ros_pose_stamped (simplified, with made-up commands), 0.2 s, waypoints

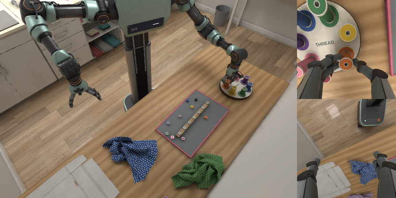R 415 -456 271, 0 0 -100, 0 100 0, 126, tips 0 -75 146, 12 74 147, -12 74 147. L 455 462 72, -1 1 -100, 10 -99 -1, 25, tips 0 22 145, 12 -20 147, -12 -20 146. Base. Camera 1097 -335 1056, -57 19 -80, 36 93 -3
right_pose: {position: {x: 0.4148, y: -0.4557, z: 0.2714}, orientation: {x: 0.000, y: -1.000, z: -0.001, w: 0.001}}
right_gripper: {position: 0.1261}
right_thumb: {thumb_x: 0.0000, thumb_y: -0.0749, thumb_z: 0.1456}
right_index: {index_x: 0.0115, index_y: 0.0737, index_z: 0.1467}
right_middle: {middle_x: -0.0115, middle_y: 0.0737, middle_z: 0.1467}
left_pose: {position: {x: 0.4549, y: 0.4619, z: 0.0722}, orientation: {x: -0.999, y: -0.052, z: 0.004, w: 0.004}}
left_gripper: {position: 0.0255}
left_thumb: {thumb_x: 0.0000, thumb_y: 0.0221, thumb_z: 0.1454}
left_index: {index_x: 0.0115, index_y: -0.0205, index_z: 0.1468}
left_middle: {middle_x: -0.0115, middle_y: -0.0204, middle_z: 0.1465}
base: {forward: 0.0000, left: 0.0000, turn_left: 0.000}

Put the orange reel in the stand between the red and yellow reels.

right_pose: {position: {x: 0.4151, y: -0.4556, z: 0.2713}, orientation: {x: 0.000, y: -1.000, z: 0.000, w: 0.001}}
left_pose: {position: {x: 0.4550, y: 0.4620, z: 0.0719}, orientation: {x: -0.999, y: -0.052, z: 0.004, w: 0.004}}
left_gripper: {position: 0.0315}
left_thumb: {thumb_x: 0.0000, thumb_y: 0.0244, thumb_z: 0.1453}
left_index: {index_x: 0.0115, index_y: -0.0233, index_z: 0.1467}
left_middle: {middle_x: -0.0115, middle_y: -0.0233, middle_z: 0.1465}
base: {forward: -0.0001, left: 0.0001, turn_left: 0.000}
